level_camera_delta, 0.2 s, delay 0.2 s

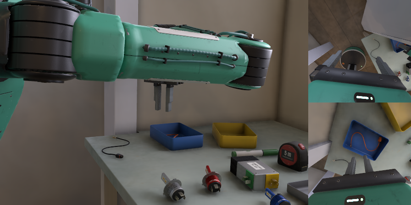R 32 231 1126, 1 100 1, 86 0 -50, 25. L -224 72 1171, 0 100 0, 96 0 -28, 110. Camera 345, 0 19 98, 100 -2 0

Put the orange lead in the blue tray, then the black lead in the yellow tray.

R407505467500536500504 L500500500
